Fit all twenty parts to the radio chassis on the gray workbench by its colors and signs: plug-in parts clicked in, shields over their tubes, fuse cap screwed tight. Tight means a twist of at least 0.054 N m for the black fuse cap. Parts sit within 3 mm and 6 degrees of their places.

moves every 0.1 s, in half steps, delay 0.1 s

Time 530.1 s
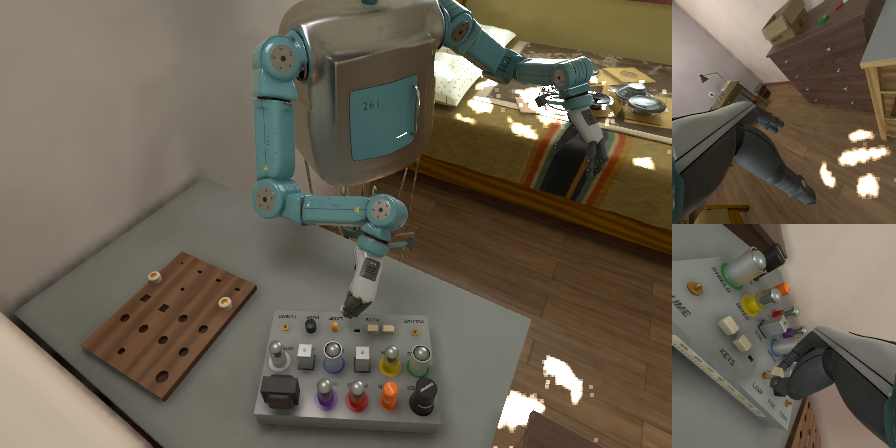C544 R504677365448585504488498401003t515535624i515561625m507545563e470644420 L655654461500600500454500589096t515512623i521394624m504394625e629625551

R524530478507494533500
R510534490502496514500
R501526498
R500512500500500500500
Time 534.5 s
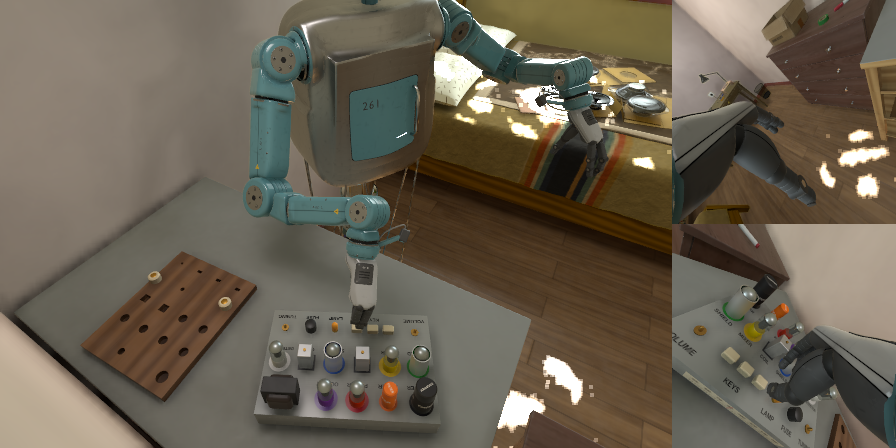C544 R507674361490599501493500400015t515526624i515568625m506544574e457646425 L655653461500600500454500589096t515512623i521394624m504394625e629625551

R496490499500500487500
hold
hold
hold
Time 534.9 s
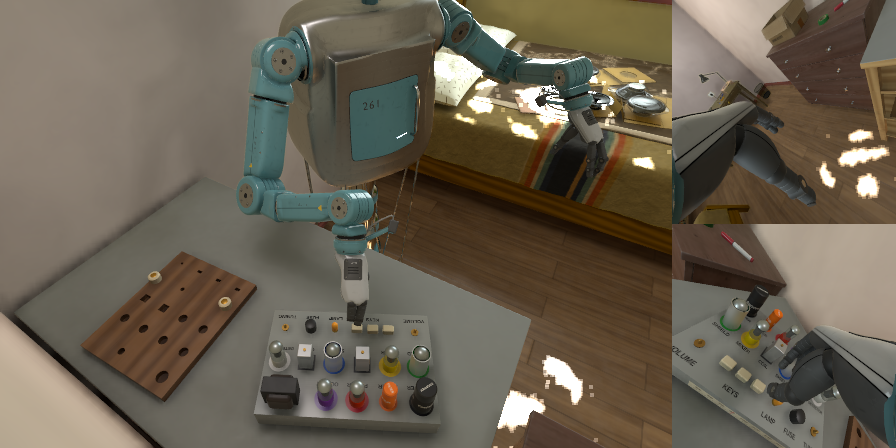C544 R507672361500600501493501400015t515526624i515568625m506544574e453647427 L655653461500600500454500589096t515512623i521394624m504394625e629625551

Rt500499501i500501501m500500501
Rt500492502i500510502m499501507
Rt500479502i503523502m498508530
Rt500469500i507531499m498536547
Rt500470497i505524497m500558541
Ri506515497m501553521
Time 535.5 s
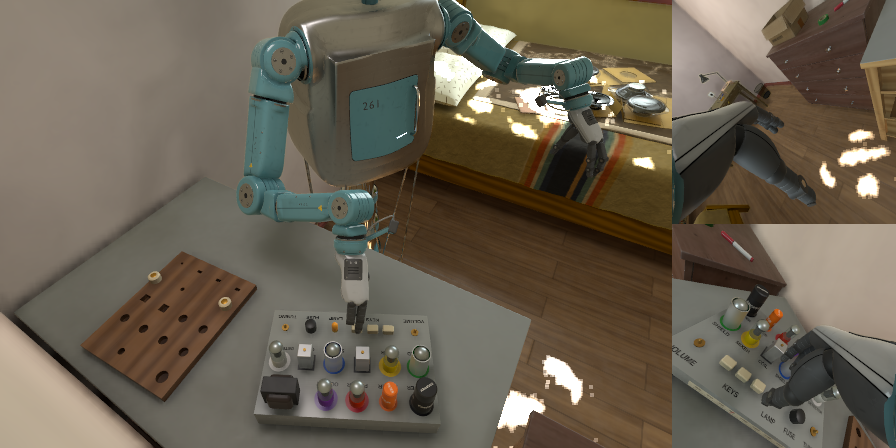C544 R507672361500600501493501400049t515507626i518591628m505552605e453647427 L655653461500600500454500589096t515512623i521394624m504394625e629625551

Ri503507498m503528503
Rm502512499
hold
Rt500504501i500495501m500495500
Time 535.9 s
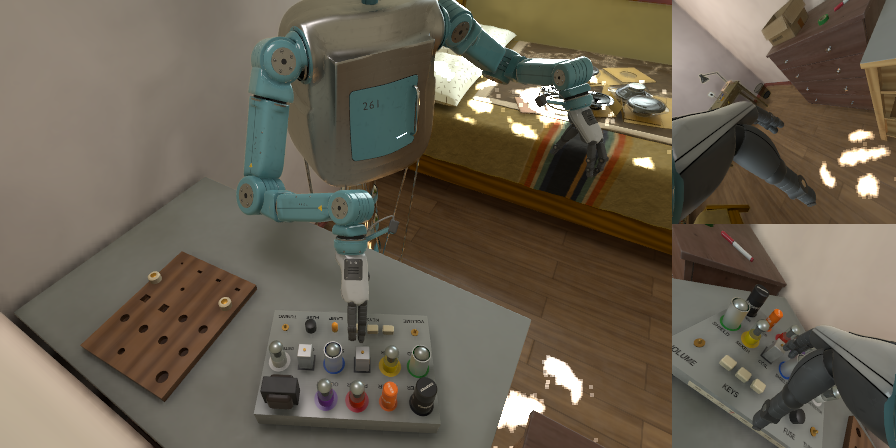C544 R507672361500600501493501400096t515488623i524606624m506603625e453647427 L655653461500600500454500589096t515512623i521394624m504394625e629625551

R501500498m500495500
Rt500506501i500495501m500495500
R501502498t500507500i500494500m500495500
Rm500495500
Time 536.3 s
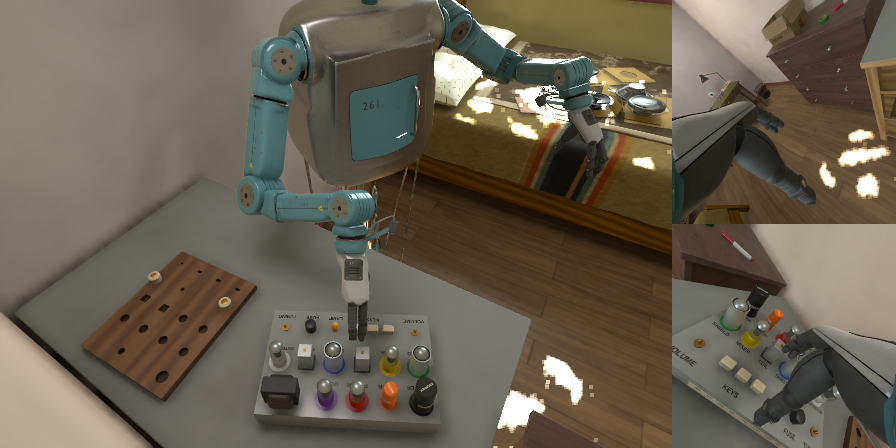C544 R507672361500600501493501400093t515493624i524601625m507600625e453647427 L655653461500600500454500589096t515512623i521394624m504394625e629625551

R500504500t500505500i500496500m500495500
Rt500506500i500495500m500495500
R500504500t500507500i500495500m500495500
R500504500t500506500m500495500
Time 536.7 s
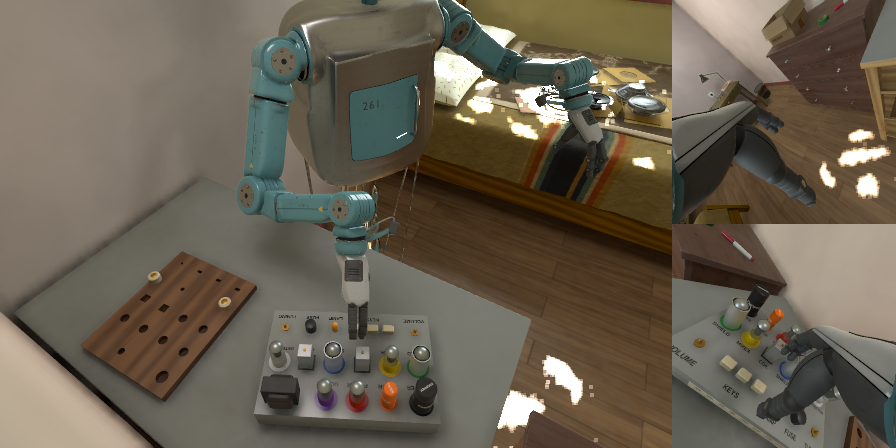C544 R507672361500600501493501400080t515500624i523594625m507594625e453647427 L655653461500600500454500589096t515512623i521394624m504394625e629625551

R500504500t500506500i500495500m500495500
R500504500t500506500i500495500m500495500
R500504500t500505500i500495500m500495500
R499504502t500505500i500495500m500495500
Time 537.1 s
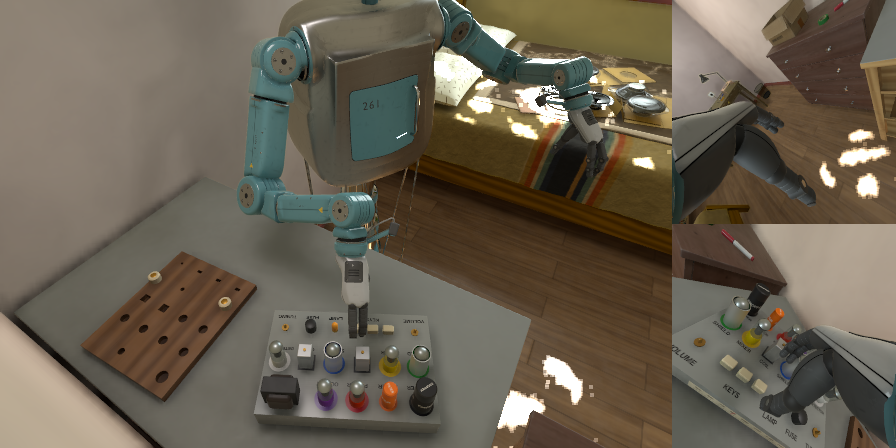C544 R507673361500600501493501400065t515507624i523588625m506588625e453647428 L655653461500600500454500589096t515512623i521394624m504394625e629625551

R500504500t500505500i500495500m500495500
R500506500i500495500m500495500
R500506500t500504500i500495500m500495500
R500506500t500504500i500495500m500495500
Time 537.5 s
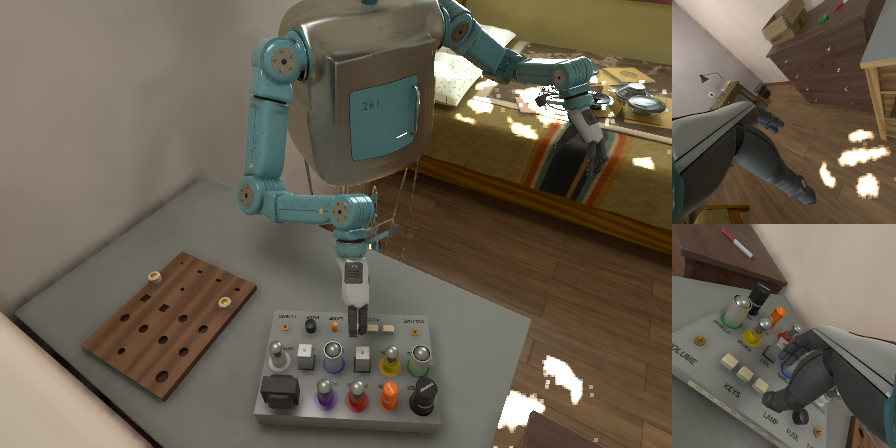C544 R507674361500600501493501400054t515513624i523582625m506582625e453647428 L655653461500600500454500589096t515512623i521394624m504394625e629625551

R500506500t500504500i500495500m500495500
R500506500t500504500i500495500m500495500
R500506500t500504500i500495500m500495500
R500506500i500495500m500495500
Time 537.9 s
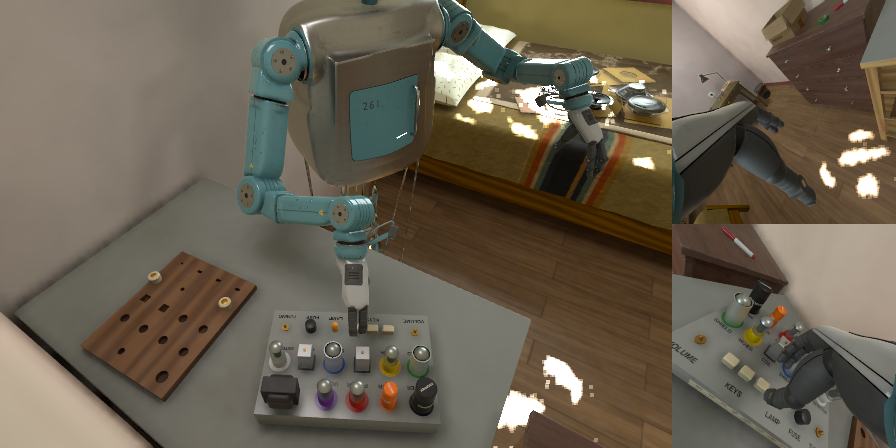C544 R507675361500600501493501400043t515517624i523576625m506576625e453648428 L655653461500600500454500589096t515512623i521394624m504394625e629625551

R500508500t500504500i501495500m500495500
R500508500t500504500i501495500m500495500
R500506500t500504500i500495500m500495500
R500506500t500504500i500495500m500495500
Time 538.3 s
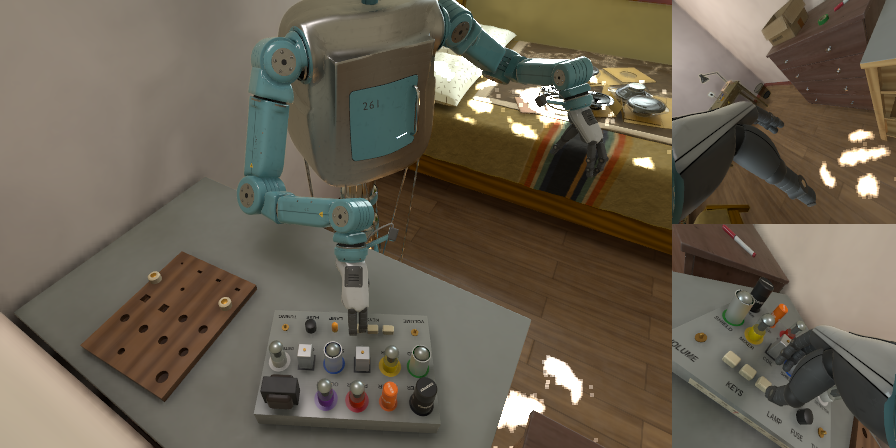C544 R507677361500600501493501400033t515522624i524570625m506570625e453648429 L655653461500600500454500589096t515512623i521394624m504394625e629625551

R500508500t500504500i500495500m500495500
R500508500t500504500i500495500m500495500
R500508500t500504500i500495500m500495500
R500508500t500504500i500494500m500495500
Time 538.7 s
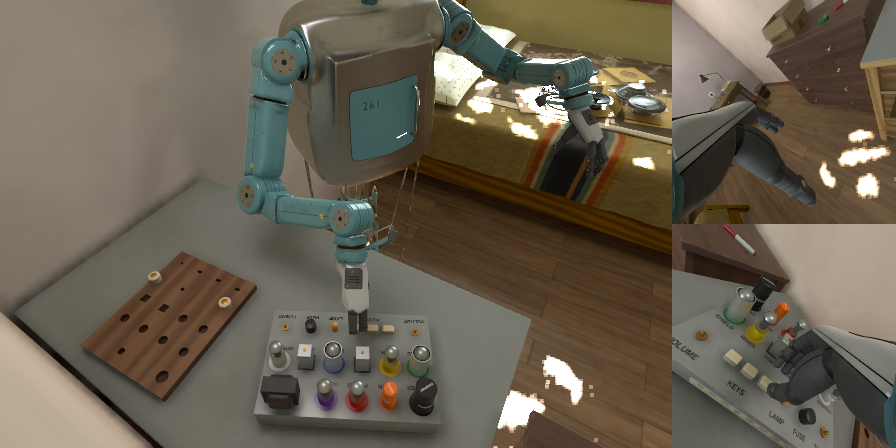C544 R507679361500600501493501400022t515526624i524564626m506563625e452648429 L655653461500600500454500589096t515512623i521394624m504394625e629625551

R500508500t500504500i500494500m500495500
R500508500t500504500i500494500m500495500
R500508500t500505500i500494500m500495500
R500508500t500505500i500494500m500495500
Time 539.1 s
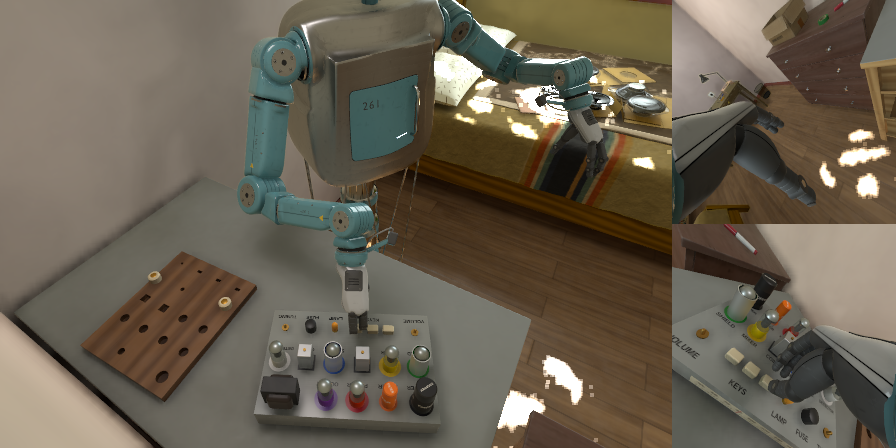C544 R507680361500600501493501400011t515531624i524557626m506557625e452648430 L655653461500600500454500589096t515512623i521394624m504394625e629625551

R500508500t500505500m500495500
R500510500t500505500m500496500
R500512500t500505500
R499516502t500505500
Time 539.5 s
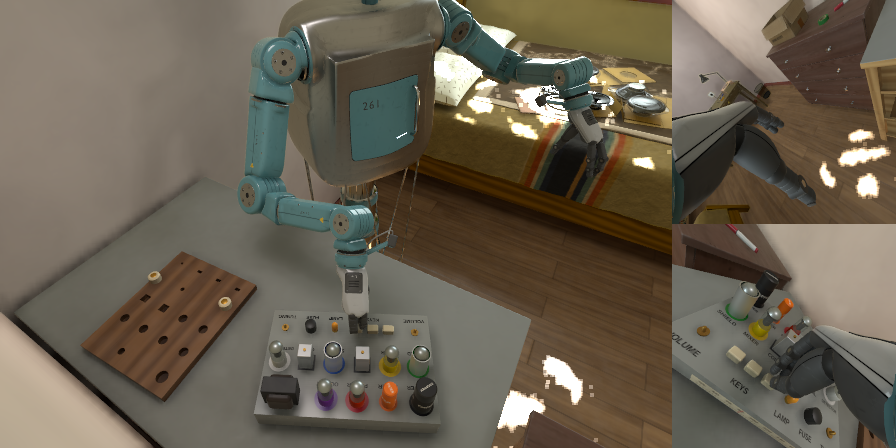C544 R507682361500600501493501400000t515536624i524551626m506551626e452649430 L655653461500600500454500589096t515512623i521394624m504394625e629625551

R499524502t500505500
R498528503t500504499i499496499m500498499
R496538505t500507497i499495498m500497498
R496544505t501507497i499494498m500495498
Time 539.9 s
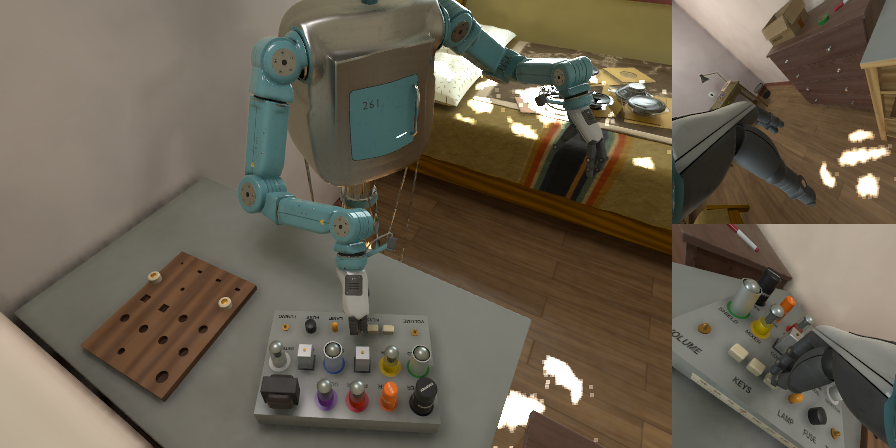C544 R507684361500600499493499400000t515540625i524551626m506550625e452649431 L655653462500600500454500589096t515512623i521394624m504394625e629625551

Ri499497499m500498499
R495544506t501509497m499498499
Rt501510497i498497498m499498499
hold
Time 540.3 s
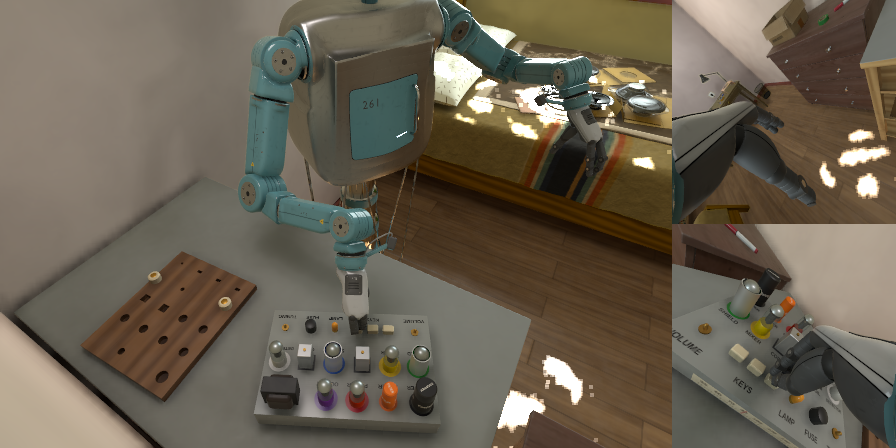C544 R507684361501600499493499400000t514539624i524549625m506549624e452649432 L655654462500600500454500589096t515512623i521394624m504394625e629625551

R495540504i499496498m500496499
R494522501t502503499i501503501m501502500
R494500498t501491501i502515503m501514502
R495476496t501482500i502523502m501523502e491492488
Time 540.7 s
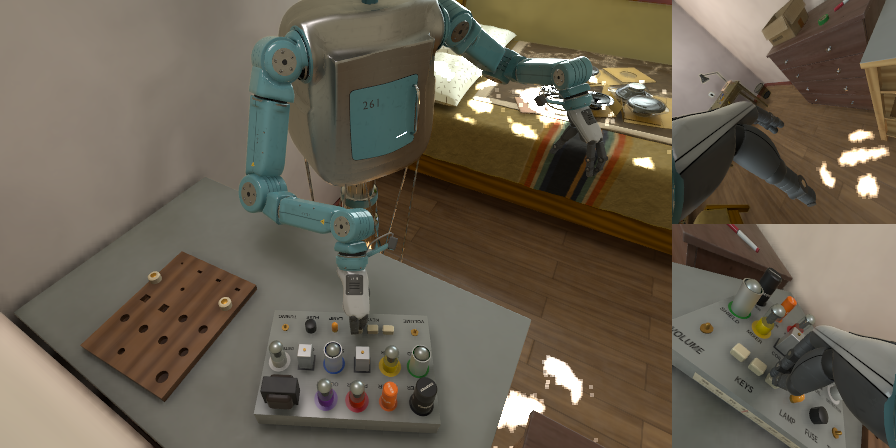C544 R507684361500600500493500400000t514540624i523546624m506548624e453649431 L655654462500600500454500589096t515512623i521394624m504394625e629625551

R495448496t501482500i501525501m500520501
R488414499498498499500i500517498m499513500
R477388497t500494500
R453380492500496500500m500503500
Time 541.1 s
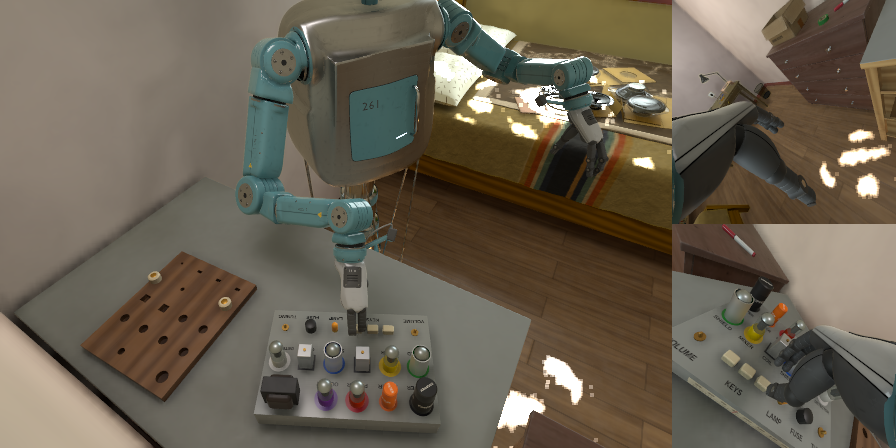C544 R506674361500600500494500400033t515522624i524570626m507571625e451647428 L655653461500600500454500589096t515512623i521394624m504394625e629625551

R432388491502492501500
R408408492502490501500
R390426496500490500500
R376450504500488500500
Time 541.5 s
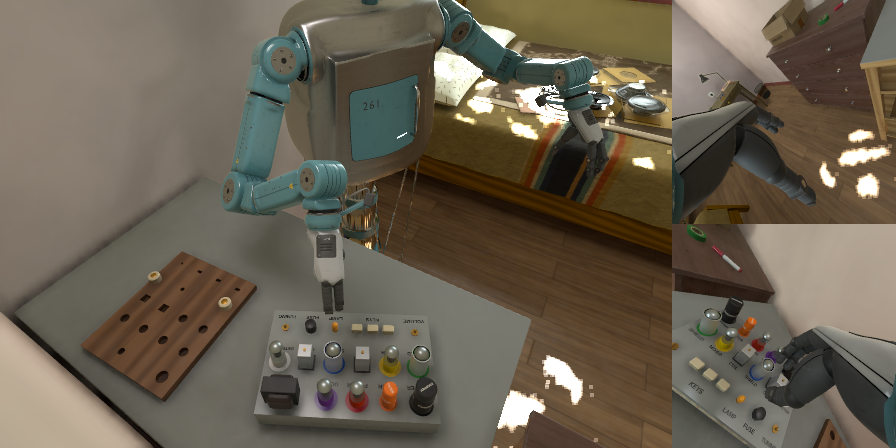C544 R492651359500600500498500400039t515520624i524573625m507573625e443641422 L655653461500600500454500589096t515512623i521394624m504394625e629625551

R371470515500486500500
R368490528502486501500
R371504540502486501500
R377520552500486500500
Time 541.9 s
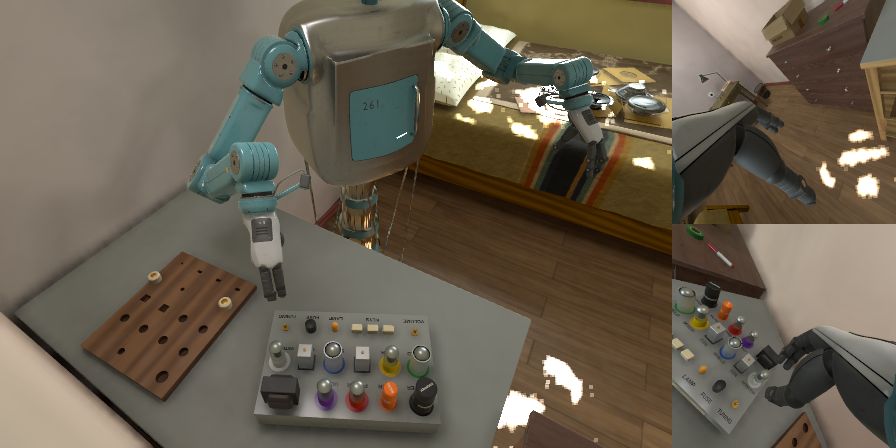C544 R466644362501600500508500400039t515520624i524573625m507573625e424636432 L655653461500600500454500589096t515512623i521394624m504394625e629625551

R384532560499488502500
R395552566500490503500
R408572568500490503500
R425594561502492501500
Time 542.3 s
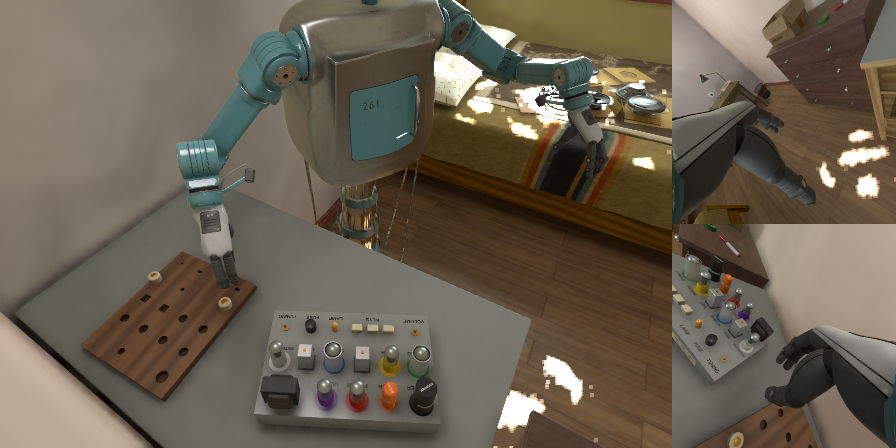C544 R441650374501600500518500402039t515520624i524573625m507574625e415638456 L655653461500600500454500589096t515512623i521394624m504394625e629625551

R443610552502494501500e531522594
R462618536500494500500
R479618521
R490592510
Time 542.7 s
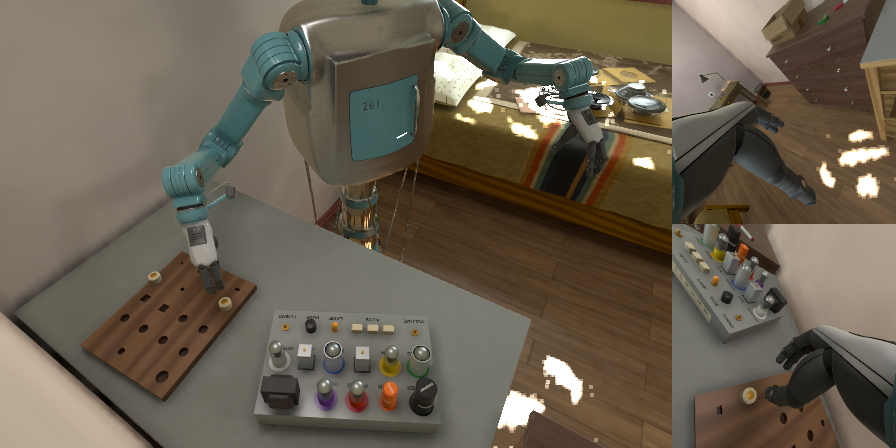C544 R429672385501600500524500403039t515520624i524573625m507574625e421643477 L655654461500600500454500589096t515512623i521394624m504394625e629625551

R498558503500500503500
R502528501
R500510500
R500502500
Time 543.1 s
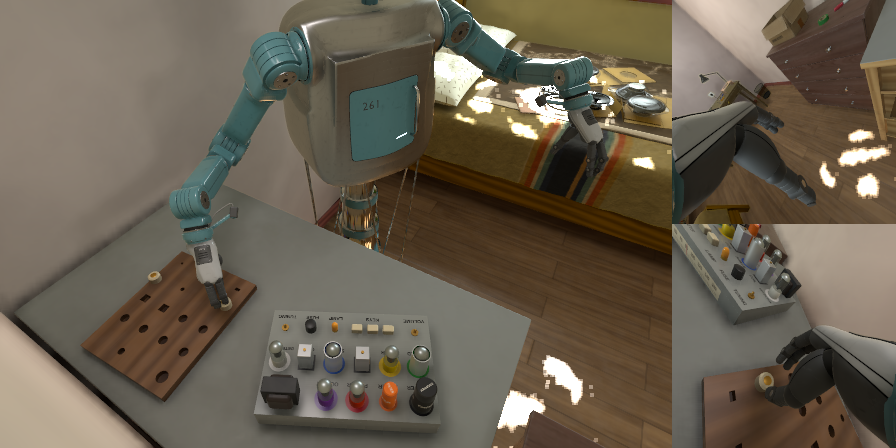C544 R427686387500600500524500403039t515520624i524573625m507574625e425645480 L655653461500600500454500589096t515512623i521394624m504394625e629625551

hold
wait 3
R500524500
R501546498
R500546500
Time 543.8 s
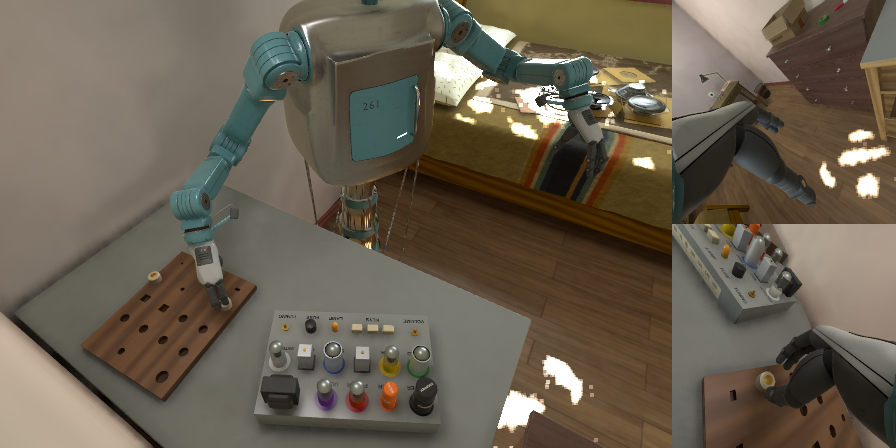C544 R427688387500600500524500403039t515520624i524573625m507574625e425645480 L655653461500600500454500589096t515512623i521394624m504394625e629625551

R500532500
hold
R500504500
hold
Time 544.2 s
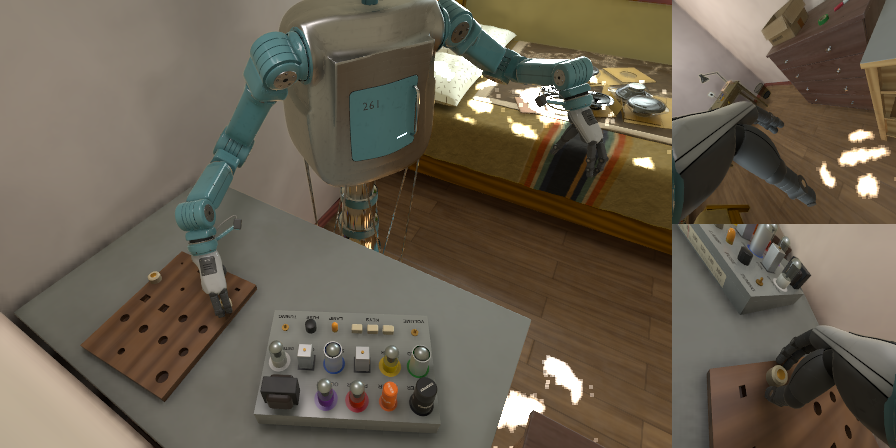C544 R428695387500600501524501403039t515520624i524573625m507574625e427646480 L655653461500600500454500589096t515512623i521394624m504394625e629625551

hold
Rt500506500i500494500m500494500
Rt500512500i500489500m500489500
Rt500505499i499498499m500498499
Rt501517496i499492498m499493497
Rt503529489i498487495m499487494
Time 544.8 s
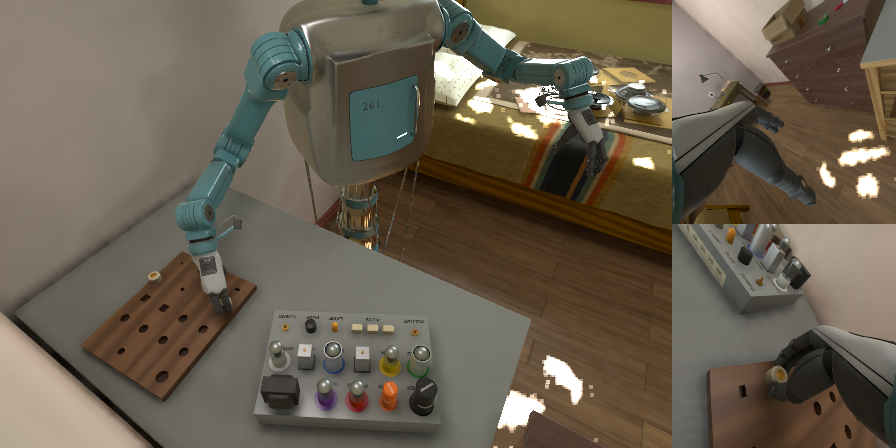C544 R428695387500600500524500403025t515526624i524567625m507567626e427646480 L655653461500600500454500589096t515512623i521394624m504394625e629625551

Rt504535485i498482494m499482493
R501488498t504533486
R504464495i497482494m500482493
R517438481500498500500
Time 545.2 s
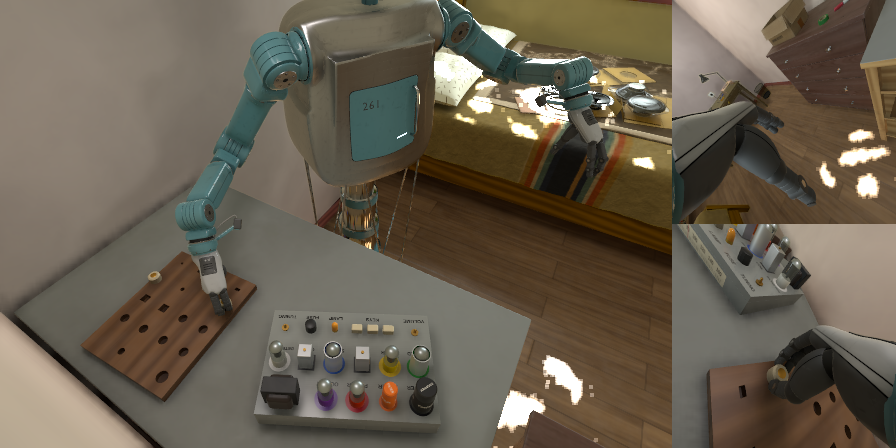C544 R428695386500600500524500403021t515530623i524566625m506567624e427646480 L655653461500600500454500589096t515512623i521394624m504394625e629625551

R544420458501494498500
R570420438501492498500e494506422
R589434427500490500500e507510405
R601450424500488500500
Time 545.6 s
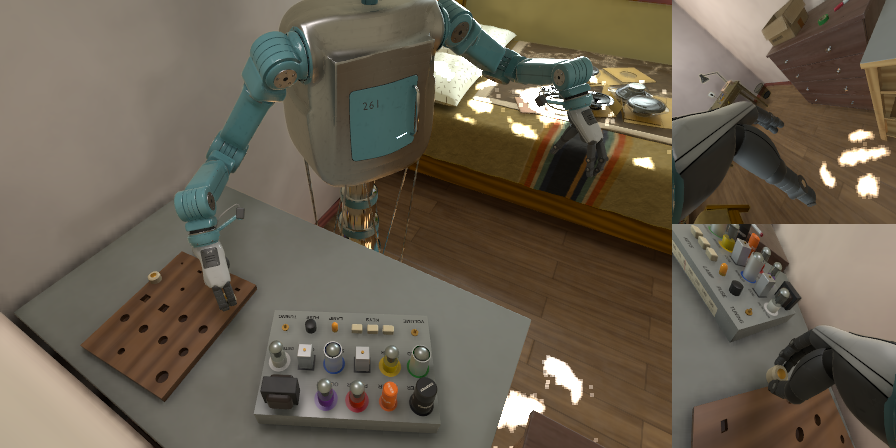C544 R436680379500600501527501404021t515530624i524566625m507566625e424646471 L655653461500600500454500589096t515512623i521394624m504394625e629625551

R610462425500488500500
R617472433498488499500
R621478441498486499500
R626482450498486499500
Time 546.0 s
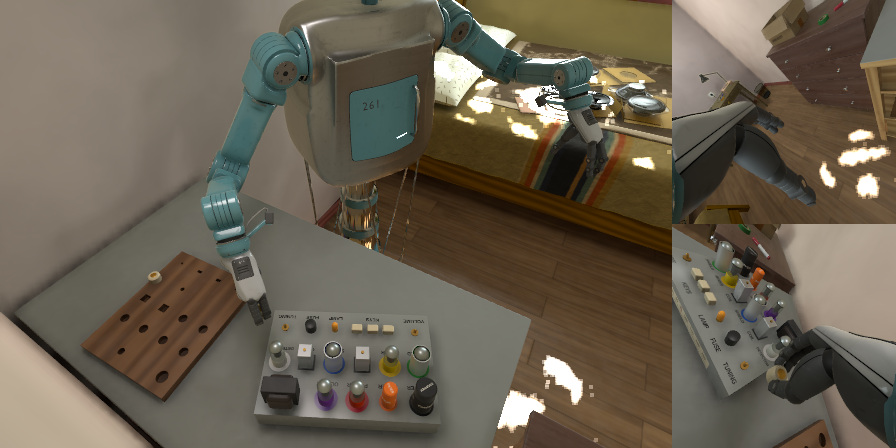C544 R459671363500600501535501406021t515530624i524565625m507566625e429647449 L655653461500600500454500589096t515512623i521394624m504394625e629625551

R632484460498486499500
R636488470501486498500
R636490480501486498500e586504447
R637494492498486499500
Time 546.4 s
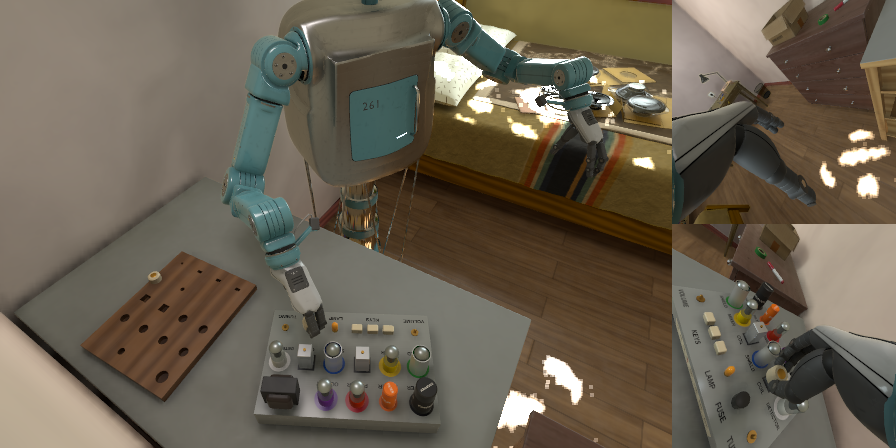C544 R486668354500600501545501411021t515530624i524565625m507566625e442647433 L655653461500600500454500589096t515512623i521394624m504394625e629625551

R639498503498486499500t503534485
R637506512498488499500
R634514519498488499500
R622530525498488499500
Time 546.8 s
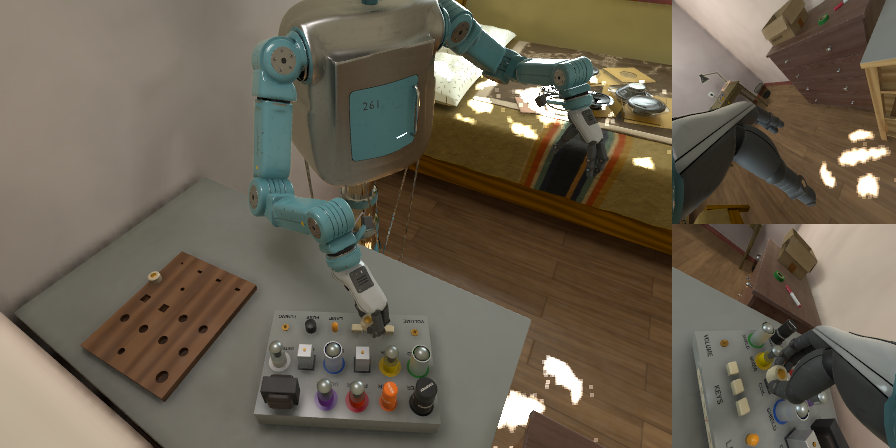C544 R515668354500600501553501415021t515530624i524565625m507566625e461647426 L655653461500600500454500589096t515512623i521394624m504394625e629625551

R603550526501490498500e548502504
R571556522501494498500e522500501
R533550510e504502505
R508534503
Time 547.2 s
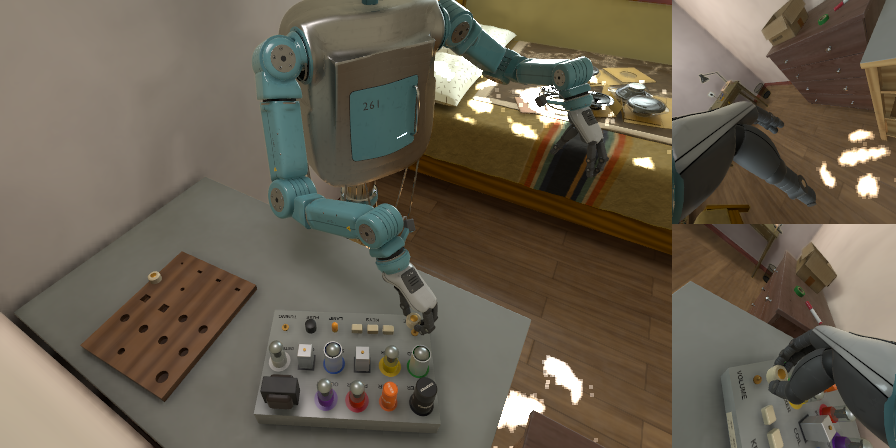C544 R537677359500600501559501419021t514530624i524565625m507566625e472647426 L655654461500600500454500589096t515512623i521394624m504394625e629625551

R500518500
R500506500
R498502499
hold
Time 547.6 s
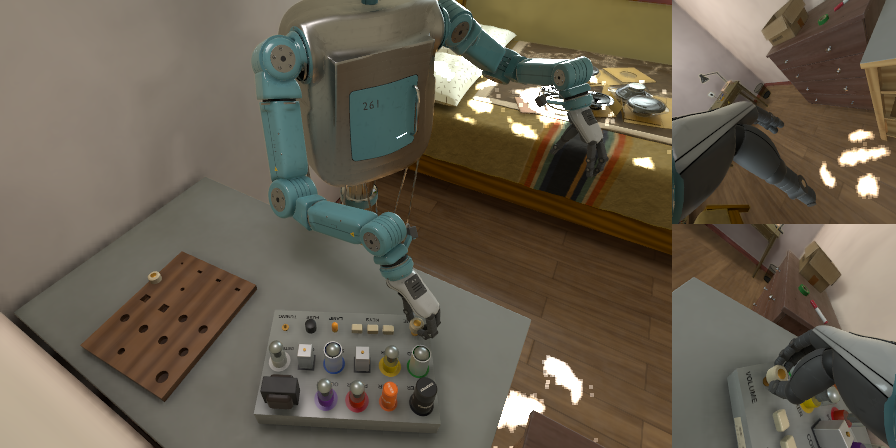C544 R538681360500600501559501419021t514530624i524565625m507566625e472648426 L655653461500600500454500589096t515512623i521394624m504394625e629625551

hold
hold
hold
R499508502496500502500
R498514503
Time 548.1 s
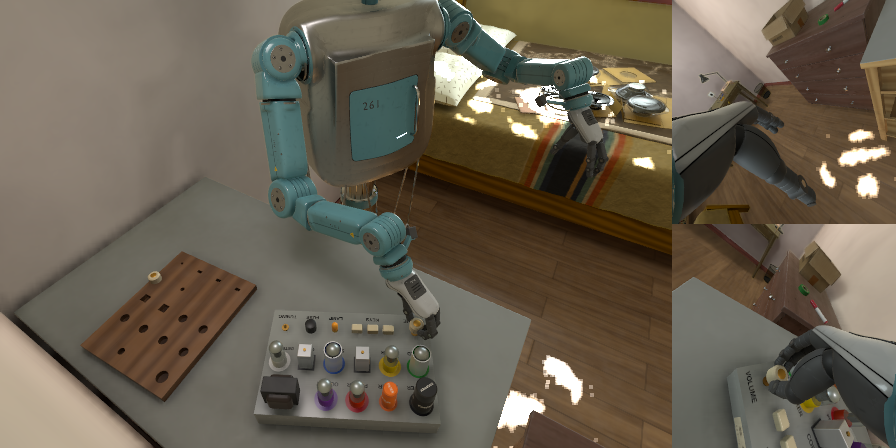C544 R538681359500600501559501419021t514530624i524565625m507566625e471648427 L655654461500600500454500589096t515512623i521394624m504394625e629625551

R500516503
R500512500499500502500
hold
R500502500
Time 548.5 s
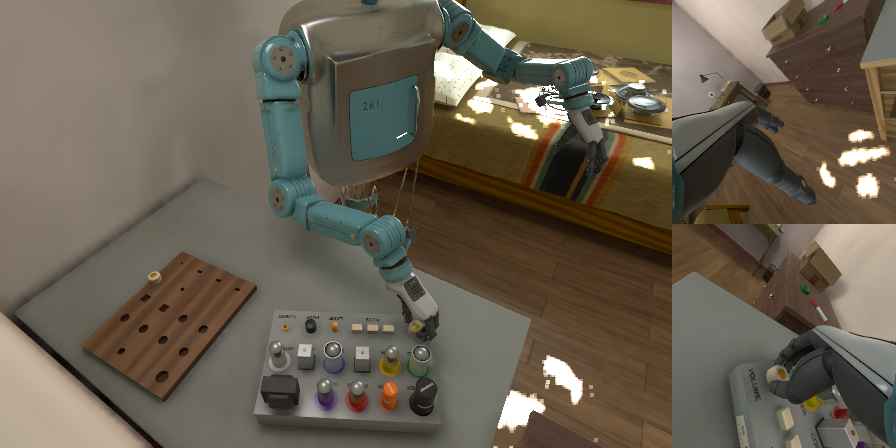C544 R538684360499600499559500419021t514530624i524565625m507567625e471649428 L655653461500600500454500589096t515512623i521394624m504394625e629625551

hold
hold
R500506500t505534485i498484495
R500512500
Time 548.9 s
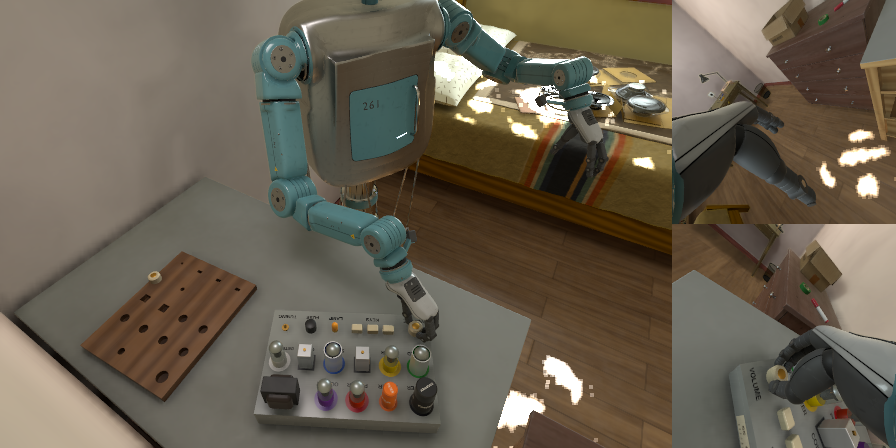C544 R538685360499600499559500419021t514530624i524565625m507567625e471649428 L655654461500600500454500589096t515512623i521394624m504394625e629625551

R499524502
R498532503
R495540506
R494546508
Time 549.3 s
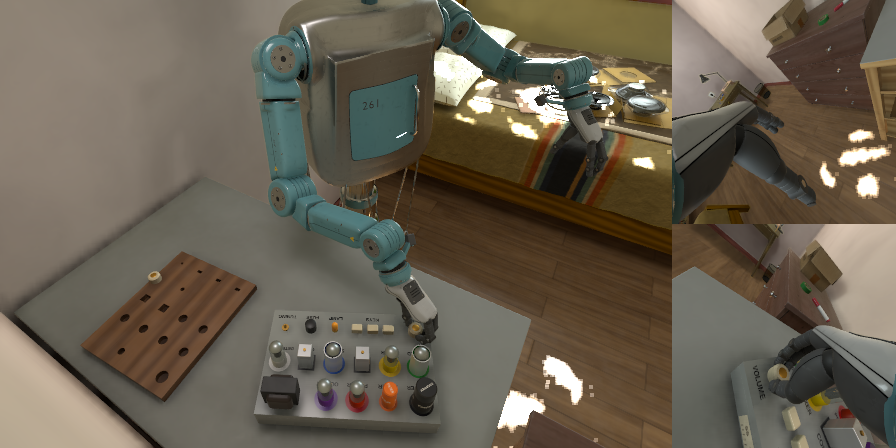C544 R538687360500600497559498419020t515530623i525564624m507566624e471649429 L655653462500600500454500589096t515512623i521394624m504394625e629625551

R494546508
hold
hold
hold
R496520505t504525490i497489496m499488495
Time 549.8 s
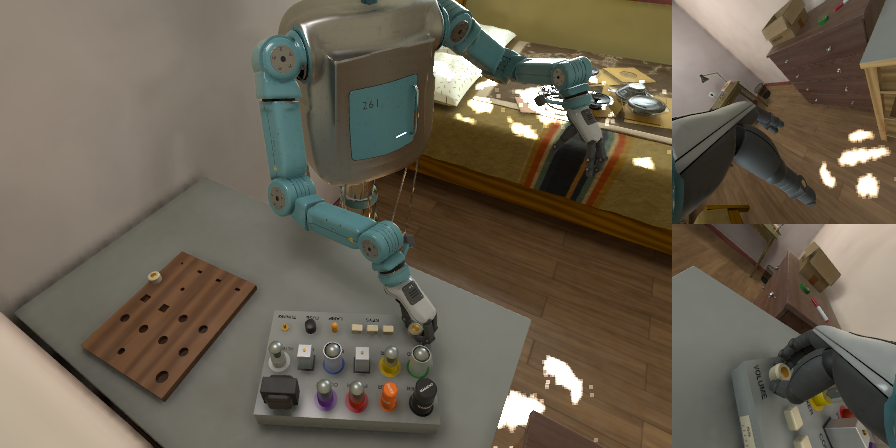C544 R538688360500600497559497419019t514531623i525564624m507566624e471649429 L655653462500600500454500589096t515512623i521394624m504394625e629625551

R499500502t501509498i499496499m500496499
R500496500t500499500i500501500m501500500
R500496500t500499500m501501500
R499496502t500499500i500502500m500501500
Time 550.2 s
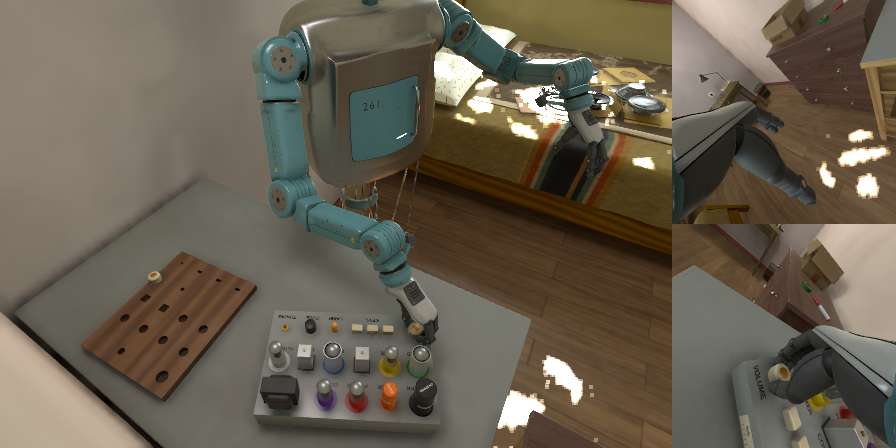C544 R538687360499600499559500419022t514529624i526566625m507567624e471649428 L655654461500600500454500589096t515512623i521394624m504394625e629625551

R500492500t500498500i500502500m500502500
R500472500t500493500i499505500m500505500
R493448500t501491500i499507500m500507500
R464428495500506500500i498505500
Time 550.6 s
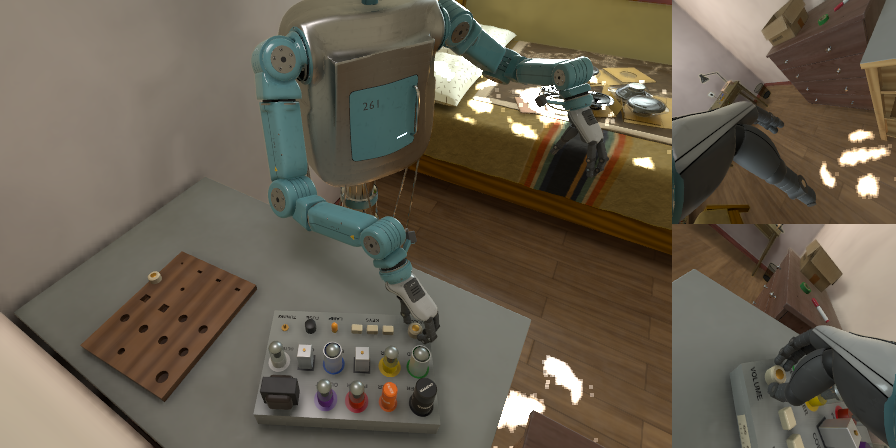C544 R537684360499600499559500419031t514525624i525570625m507572624e471649428 L655653461500600500454500589096t515512623i521394624m504394625e629625551

R430418489500512500500t501497501i499502501m500501501
R400430486500518500500m500498501
R380448486500522500500
R369466490503526500500
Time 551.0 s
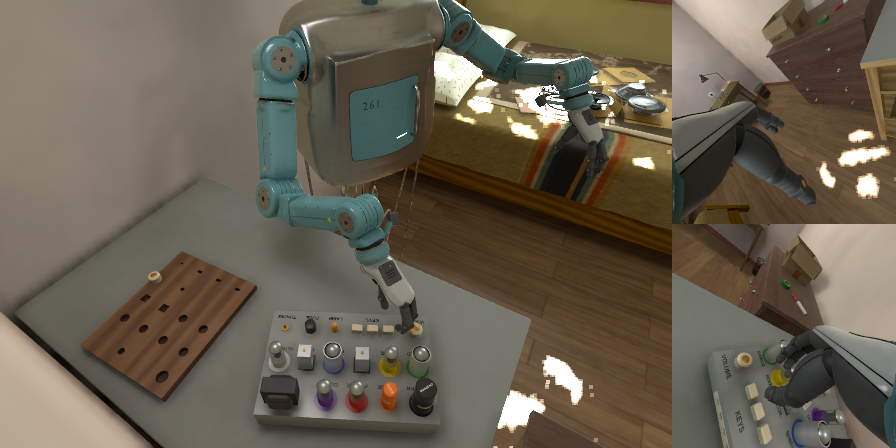C544 R521668358499600498551499414039t515520625i524574626m507574625e464648426 L655653461500600500454500589096t515512623i521394624m504394625e629625551

R365476495502526501500
R364484500500526500500
R364490504500526500500
R364494510502528501500
